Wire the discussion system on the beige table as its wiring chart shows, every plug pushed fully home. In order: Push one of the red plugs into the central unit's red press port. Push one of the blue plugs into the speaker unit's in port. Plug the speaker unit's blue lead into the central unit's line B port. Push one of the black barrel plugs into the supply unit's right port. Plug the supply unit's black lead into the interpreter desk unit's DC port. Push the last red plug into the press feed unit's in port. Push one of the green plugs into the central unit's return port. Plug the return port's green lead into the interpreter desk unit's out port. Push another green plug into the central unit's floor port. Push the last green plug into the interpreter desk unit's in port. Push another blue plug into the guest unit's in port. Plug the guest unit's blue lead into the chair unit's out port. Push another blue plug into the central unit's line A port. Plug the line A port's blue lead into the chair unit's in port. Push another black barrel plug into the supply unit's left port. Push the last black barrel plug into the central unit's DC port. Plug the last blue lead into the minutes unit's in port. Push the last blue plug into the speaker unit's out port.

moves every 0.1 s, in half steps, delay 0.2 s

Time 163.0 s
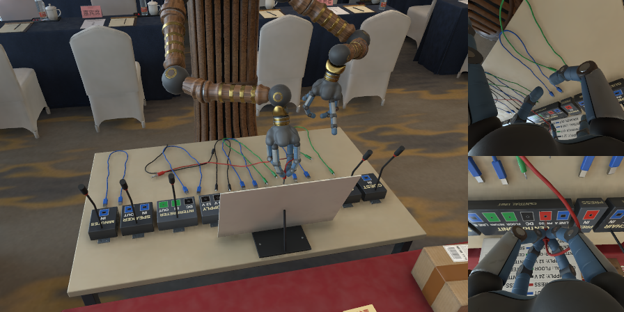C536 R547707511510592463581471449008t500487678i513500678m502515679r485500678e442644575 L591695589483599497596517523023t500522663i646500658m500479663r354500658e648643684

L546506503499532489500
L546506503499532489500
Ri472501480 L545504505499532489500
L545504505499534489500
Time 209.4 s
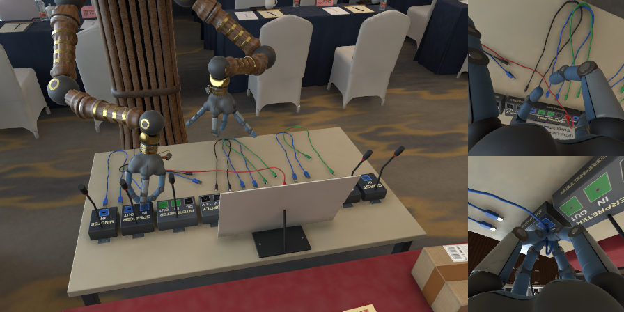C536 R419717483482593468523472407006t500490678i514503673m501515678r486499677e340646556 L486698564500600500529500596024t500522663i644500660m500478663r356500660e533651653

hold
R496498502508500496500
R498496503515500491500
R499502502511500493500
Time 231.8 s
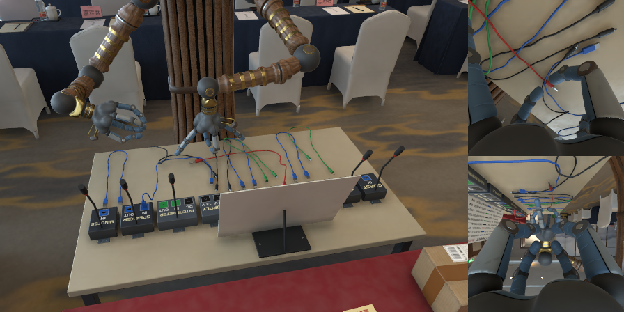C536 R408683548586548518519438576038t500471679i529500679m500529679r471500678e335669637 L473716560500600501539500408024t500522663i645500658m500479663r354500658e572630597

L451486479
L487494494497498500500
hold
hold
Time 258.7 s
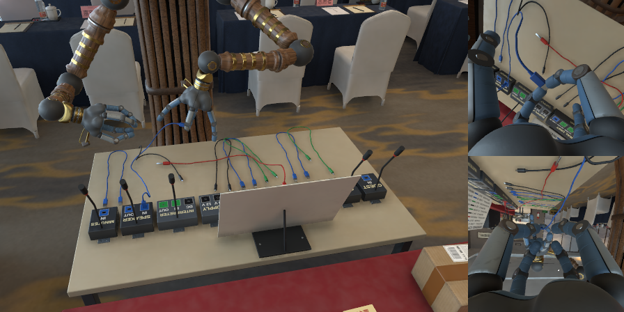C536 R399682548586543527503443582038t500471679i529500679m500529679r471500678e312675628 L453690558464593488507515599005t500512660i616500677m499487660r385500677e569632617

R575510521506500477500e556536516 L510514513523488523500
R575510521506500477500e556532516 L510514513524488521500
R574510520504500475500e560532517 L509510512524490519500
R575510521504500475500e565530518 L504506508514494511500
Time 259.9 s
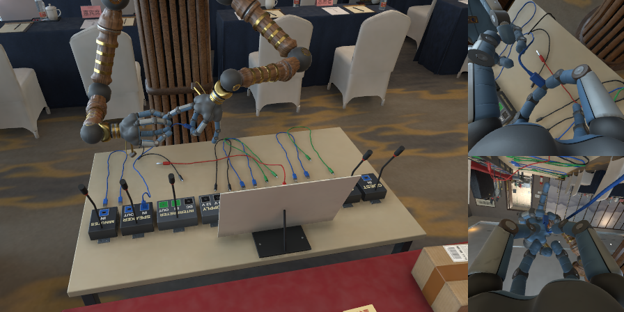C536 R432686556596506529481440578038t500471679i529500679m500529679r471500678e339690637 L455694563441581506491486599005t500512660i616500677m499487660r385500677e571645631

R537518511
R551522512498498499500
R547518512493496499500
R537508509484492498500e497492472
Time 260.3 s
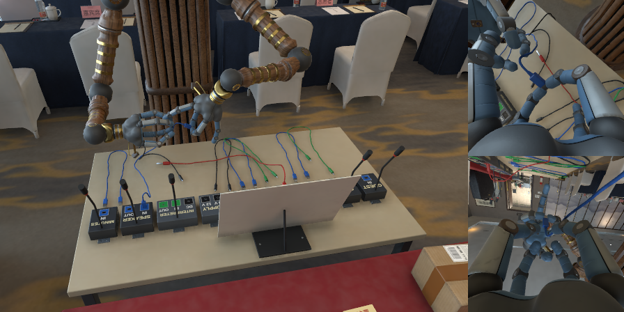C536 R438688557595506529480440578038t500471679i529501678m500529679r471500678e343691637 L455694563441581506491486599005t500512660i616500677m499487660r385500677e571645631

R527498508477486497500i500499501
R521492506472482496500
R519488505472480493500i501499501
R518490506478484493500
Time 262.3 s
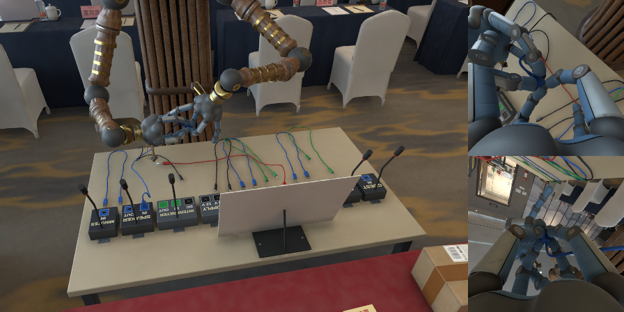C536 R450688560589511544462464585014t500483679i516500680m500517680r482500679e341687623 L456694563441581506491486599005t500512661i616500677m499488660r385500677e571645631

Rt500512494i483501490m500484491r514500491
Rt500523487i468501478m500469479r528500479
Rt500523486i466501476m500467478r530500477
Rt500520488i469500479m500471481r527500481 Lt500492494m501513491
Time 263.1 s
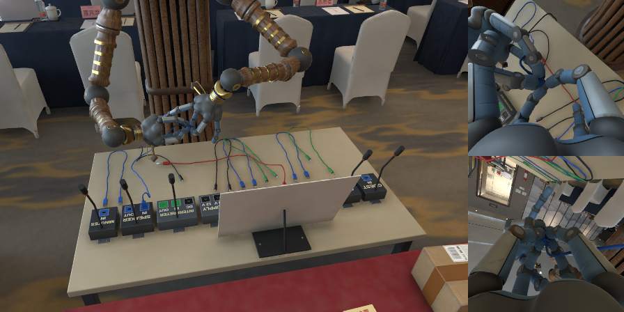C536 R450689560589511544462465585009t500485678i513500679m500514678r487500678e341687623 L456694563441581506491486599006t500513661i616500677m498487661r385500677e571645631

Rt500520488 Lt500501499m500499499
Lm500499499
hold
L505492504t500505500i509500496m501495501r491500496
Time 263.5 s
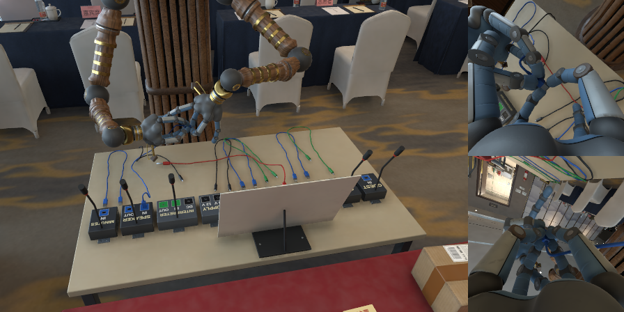C536 R450688560589511544462465585009t500485678i513500679m500514678r487499678e341687623 L456694563441581506491486599010t500515661i616500677m499485660r385500677e571645631

L515478507t500507501i517500491m501494502r481500489
R498498503505504504500 L520468513i517500490m501495502r480500488
R499498504515512510500i470498479e497508523 L519464520t500502501i516500489r481500487
R498498506523520513500 L516466528i514500489r487500491
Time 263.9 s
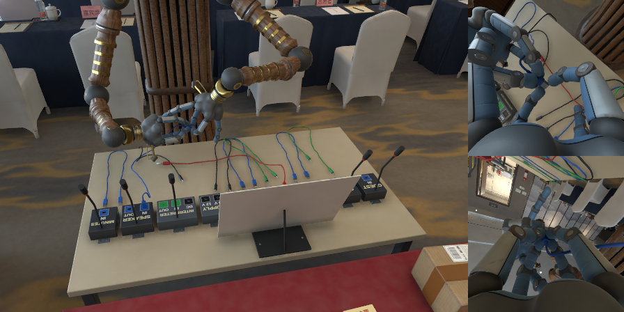C536 R450689560589511544462464585009t500485678i513500679m499514678r487499678e341687624 L458691563441581506491486599021t500521662i628500671m499481661r372500671e573644633

R496498505524522514500t500521486i468498477m502471480r528501480 L514468537t500499501i511500492m500499501r492500494
R498498506526522513500t500524484i465500473m500466475r532501475 L512468543i507500495r496500497e521486522
R498500506527520514500t500526482i461500470m500463471r535501472 L514468544e521484525
R499500504527520511500t500527481i460500468m501461469r537501470e513510541 L510474533
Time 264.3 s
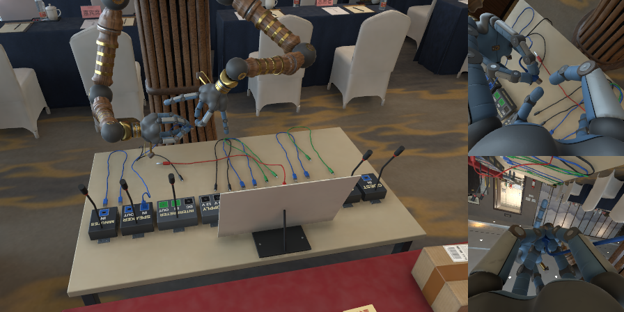C536 R450688561594513533479446582009t500485678i513500678m500514678r487499678e344691635 L462683570441581506490486599023t500522663i645500659m500479662r356500659e578641638

R499498504525522510500e500506538 L503488515
R499498504527522508500t500527481e463494527
R496498505527522508500e427480511
R495500506528522507500e415472504
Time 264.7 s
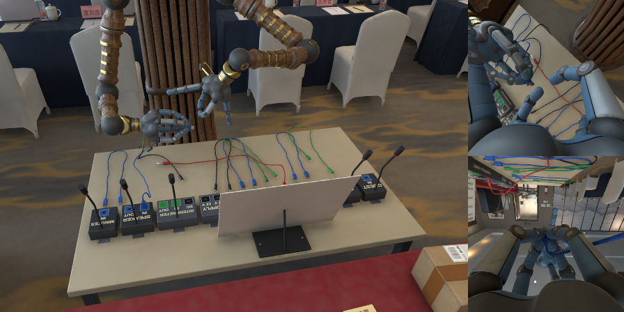C536 R450688561597515521495431572008t500485678i513501678m499513678r488499677e346693643 L464679575441581506491486599023t500521663i646500658m500479663r354500658e580640641

R495498506529522505500e415468501
R498498506528522504500e417464496
R498498506528524504500e419460492
R498498506527524501500e423456488
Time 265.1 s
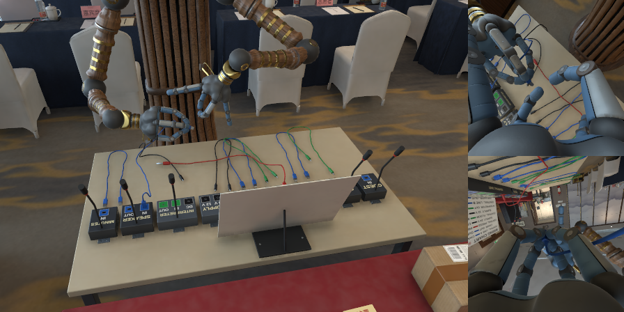C536 R450688561598518506512416553008t500485678i513501678m499513678r488499677e324685645 L463680575441581506491486599023t500521663i646500658m500479663r354500658e580640641

R498498506527524501500e426452480
R499498504527524501500e431448474
R499498504527524498500e435444466
R499498504525524497500e445452469
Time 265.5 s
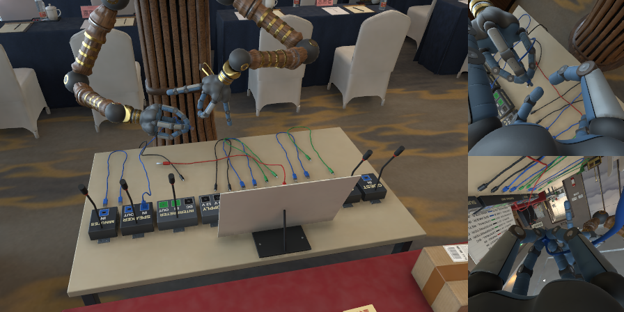C536 R450688562598520493521407530008t500485678i513501678m499513678r488499677e307674641 L463680575441581506491486599023t500521663i646500658m500479663r354500658e580640641

R499498504525524497500
R501498506521518496500t500525483i463499471m501464473r534501473
R502496504510508497500t500521487i469499478m501470479r528501480
Rt500520487i470499478m501471480r527501480
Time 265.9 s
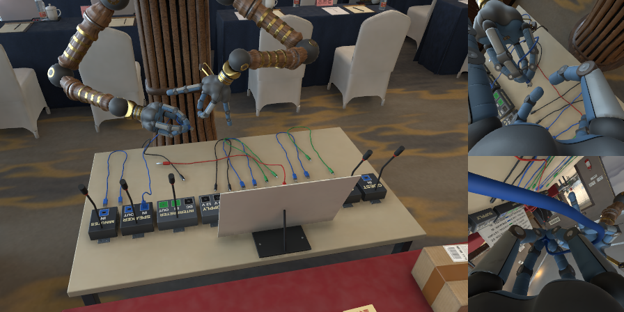C536 R450689561596521480523403509008t500485678i513501678m499513678r488499677e299667638 L463680575441581506491486599023t500521663i646500658m500479663r354500658e580640641

R499500502t500520488i471499479m501472481r527501481
R499500502
hold
hold
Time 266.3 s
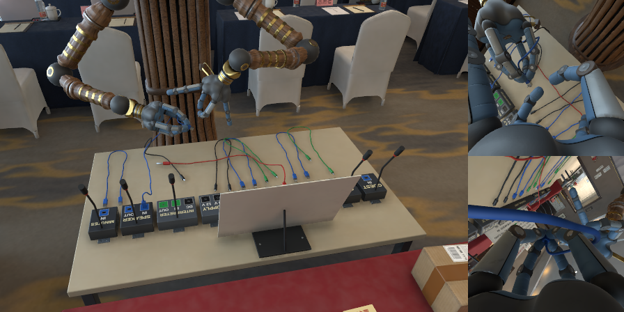C536 R450688562595521478522403504009t500485678i513501678m499514678r487499677e298667638 L463680575441581506491486599023t500521663i646500658m500479663r354500658e580640641

R499498502
hold
hold
hold
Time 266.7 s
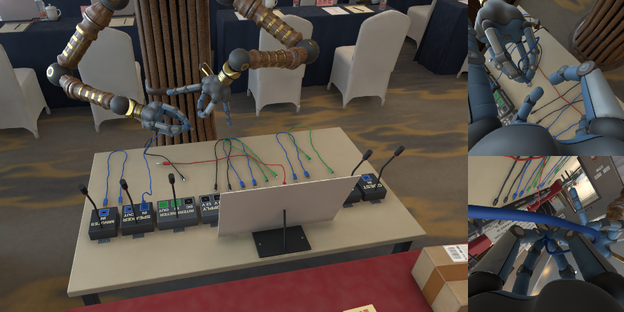C536 R450688562595521478522403504009t500485678i513501678m499514678r487499677e298667638 L463680575441581506491486599023t500521663i646500658m500479663r354500658e580640641

hold
hold
hold
hold
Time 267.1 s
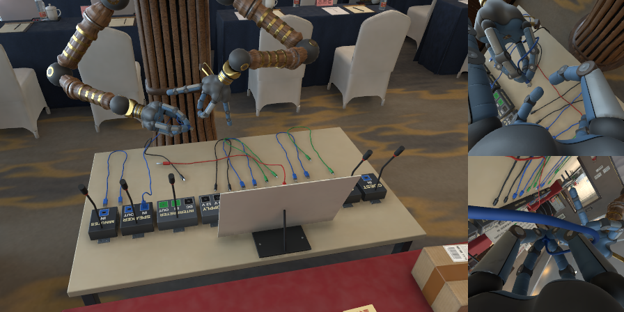C536 R450688562595521478522403504009t500485678i513501678m499514678r487499677e298667638 L463680575441581506491486599023t500521663i646500658m500479663r354500658e580640641

hold
hold
hold
hold
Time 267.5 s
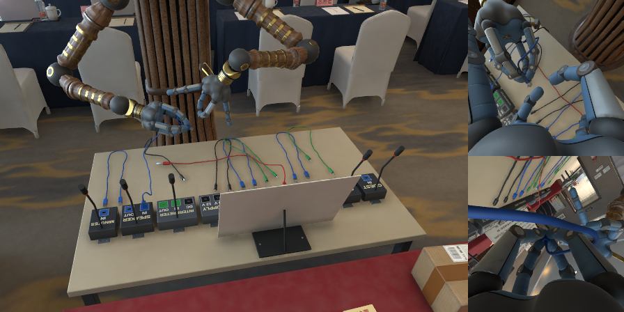C536 R450688562595521478522403504009t500485678i513501678m499514678r487499677e298667638 L463680575441581506491486599023t500521663i646500658m500479663r354500658e580640641

hold
hold
hold
hold
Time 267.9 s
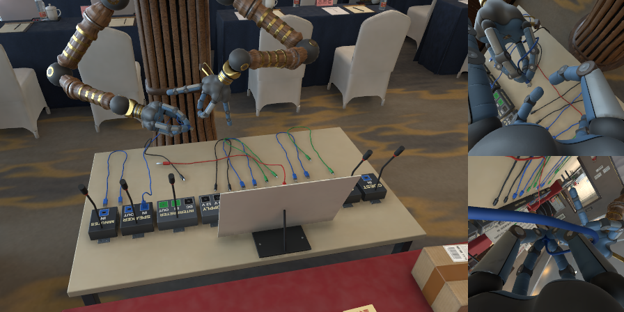C536 R450688562595521478522403504009t500485678i513501678m499514678r487499677e298667638 L463680575441581506491486599023t500521663i646500658m500479663r354500658e580640641

hold
hold
hold
hold
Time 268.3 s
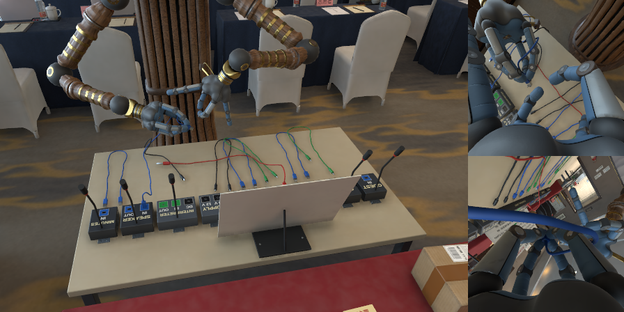C536 R450688562595521478522403504009t500485678i513501678m499514678r487499677e298667638 L463680575441581506491486599023t500521663i646500658m500479663r354500658e580640641

hold
hold
hold
hold
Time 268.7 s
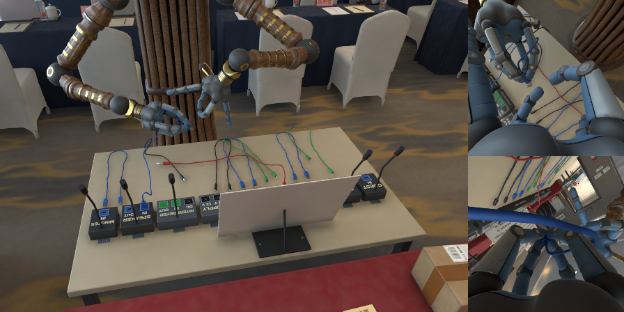C536 R450688562595521478522403504009t500485678i513501678m499514678r487499677e298667638 L463680575441581506491486599023t500521663i646500658m500479663r354500658e580640641

hold
hold
hold
hold
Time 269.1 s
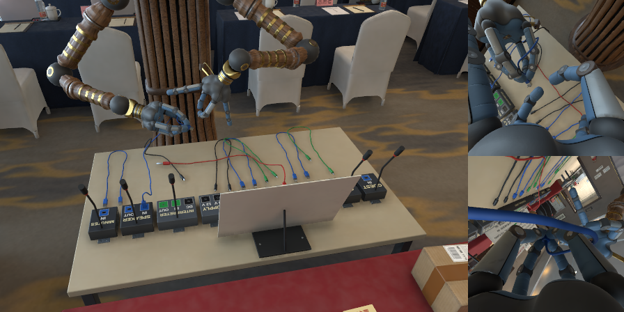C536 R450688562595521478522403504009t500485678i513501678m499514678r487499677e298667638 L463680575441581506491486599023t500521663i646500658m500479663r354500658e580640641

hold
hold
hold
hold
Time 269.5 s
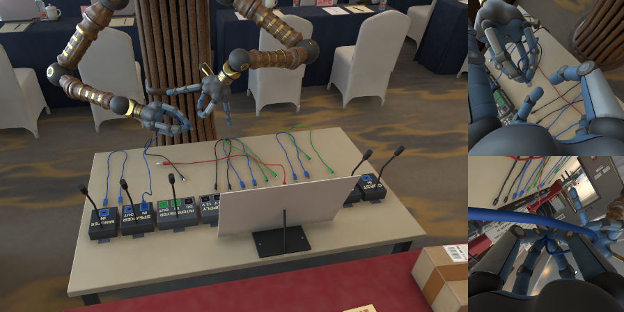C536 R450688562595521478522403504009t500485678i513501678m499514678r487499677e298667638 L463680575441581506491486599023t500521663i646500658m500479663r354500658e580640641

hold
hold
hold
L503500502498502499500
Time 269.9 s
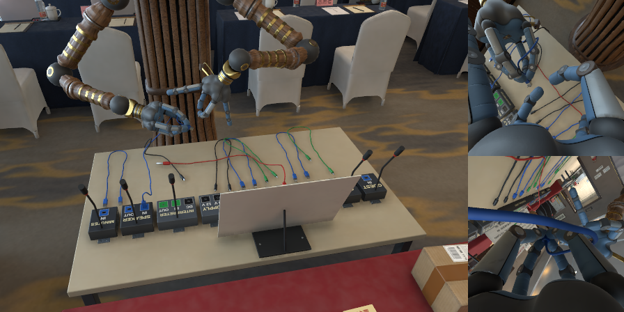C536 R450688562595521478522403504009t500485678i513501678m499514678r487499677e298667638 L463680575441581506491486599023t500521663i646500658m500479663r354500658e580640641

L526502505491512495500
L551506507482522494500
L561508507481528492500
R502500501500500503500 L561510507482530491500
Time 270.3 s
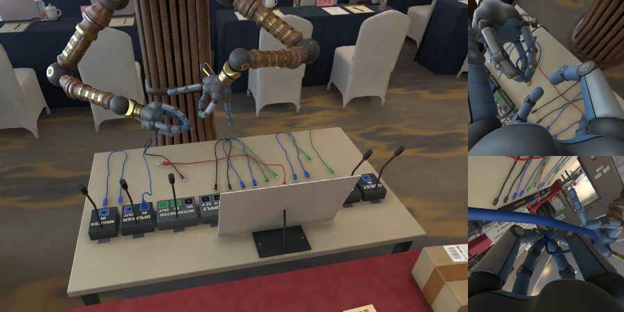C536 R450688562595520478522403504009t500485678i513501678m499514678r487499677e298667638 L467680575443582506497491600023t500521663i646500658m500479663r354500658e582638644

R516500490500500510500 L553508504483526492500e519474518
R530500475500500520500e523504445 L543506503486522492500
R538500469499500524500t500521486i469499477m501470479r529501479e547524450 L543506503488520493500
R544500461499500530500t500524484i465499474m501466475r532501476e567534448 L549508506486524492500
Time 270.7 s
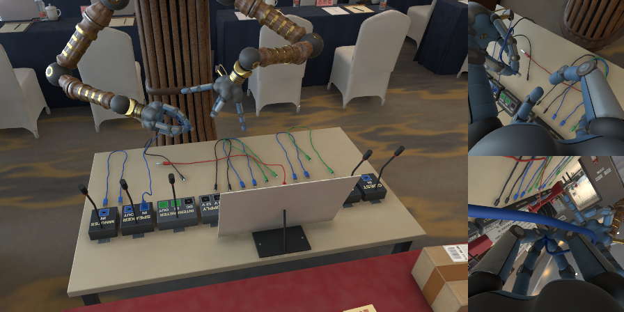C536 R451689561595524478525403504009t500485678i513501678m499514678r487499677e298666635 L479682576448585505516503599023t500521663i646500658m500479663r354500658e586635648

R548500456498498534500t500528481i460499468m501461470r537501470e579532432 L553508507485526490500
R545502456498500534500e577520425 L552508505486526492500
R541502461499500530500 L546506506488524493500
R540500465499498527500 L543504506489524491500
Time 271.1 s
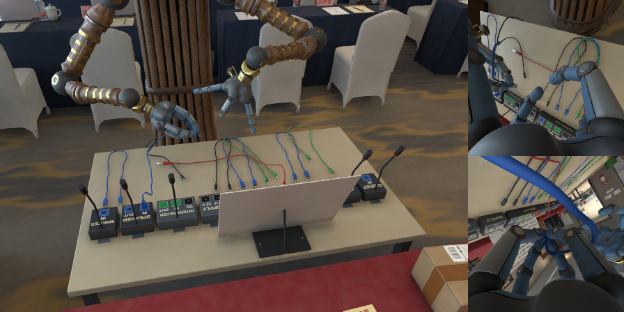C536 R462690550586546480548413506008t500485678i513501678m499513678r488499677e315672617 L492685577455589504536514592023t500521663i646500658m500479663r354500658e590629654

R540502465499498527500 L543506506489524491500
R538502464499498527500 L543506503489522491500
R538500464499498527500 L545506505489522491500
R541500464499498530500 L546506506489524491500
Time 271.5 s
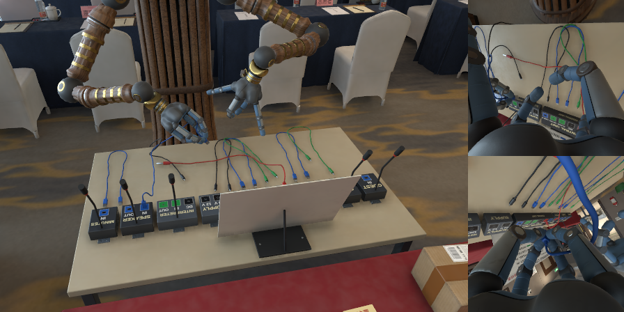C536 R470691543576562481564423507008t500485678i512501678m499513678r488499677e325669602 L501686578460592504552519583023t500521663i646500658m500479663r354500658e592626657

R545502462499496530500 L546506506489526491500
R548504456501496531500 L551508507489528491500e511472511
R548504452502496532500t500526482i462499470m501463472r535501472 L553508507490530490500e513472513
R549510447501494534500e609436426 L558508505490532490500e509478515
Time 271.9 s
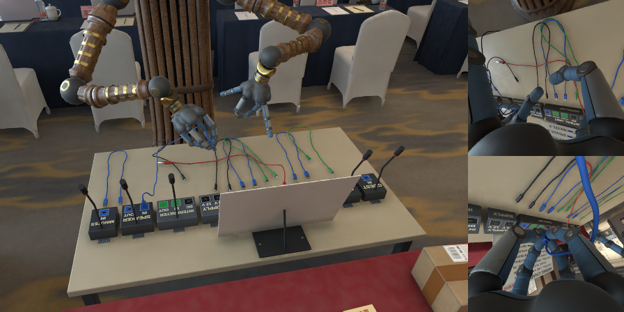C536 R479693534561577484579439509008t500485678i512501678m499513678r488499677e339659580 L512688578466594503568522570023t500521663i646500658m500479663r354500658e594623662

R549520442501494534500 L559508506490532490500e511478519
R547532438501494531500t500527481i460499468m501462470r537501470 L558508507490532490500
R544538435502494530500 L555508508490532490500
R536540439502494527500 L553508507491532488500
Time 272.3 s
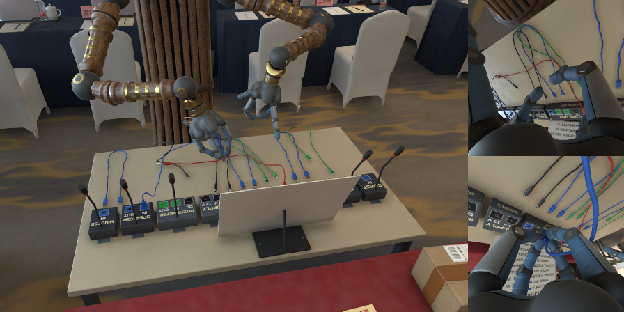C536 R489697522540591488592462511008t500485678i513501678m499513678r488499677e363644563 L525690579474596503584521550023t500521663i646500658m500479663r354500658e597617667

R529540444500494526500 L553506504493530489500
R521540451501496518500 L555506505493530489500
R514538460 L558508507493532489500e507474511
R503528474 L558508507494534488500
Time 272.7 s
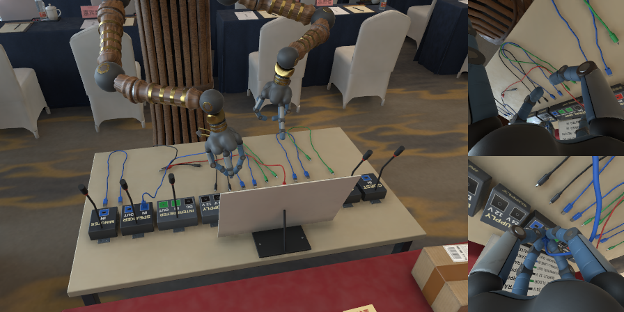C536 R499707507518598493597483516008t500485678i512501678m499513677r488499677e394631558 L540693580482598502596517523023t500521663i646500658m500479663r354500658e599612672

R496514489 L556508506494534488500
Rt500525483i464499472m501465474r534501474 L556508506494534488500
Rt500519488i471499479m501472481r527501481 L558508507496534489500
L559508506497534488500
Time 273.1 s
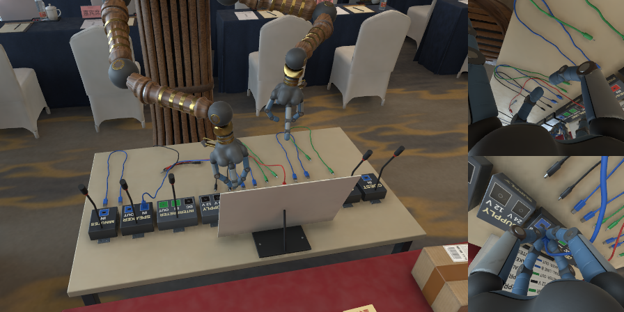C536 R500712502516598493598485516008t500485678i512501678m499513677r488499677e398630559 L552695581490599501599510499023t500521663i646500658m500479663r354500658e600608675

L560508504497534488500
L542506505499524492500
L518500504498510496500e501490496
hold
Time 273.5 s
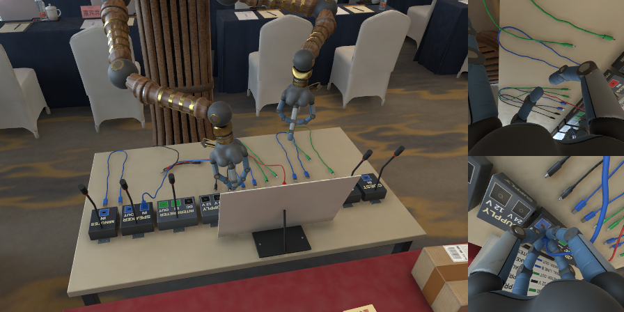C536 R500713502517598493597485516009t500485678i513501678m499513678r487499677e398631559 L567698582499600500595501470023t500521663i646500658m500479663r354500658e601603678

hold
L496498502
hold
hold
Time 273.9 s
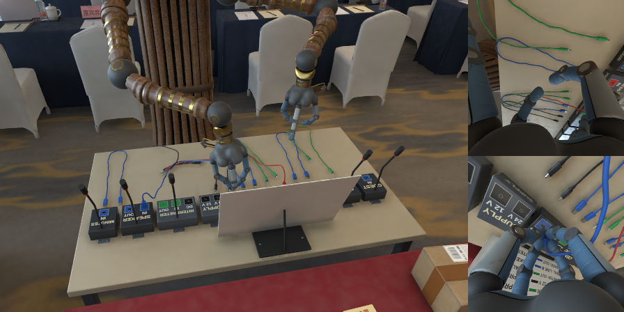C536 R500713502517598493597485516009t500485678i513501678m499513678r487499677e398631559 L569698582500600500595500467023t500521663i646500658m500479663r354500658e601602678

R496496502 L494498501
hold
R496498502
hold
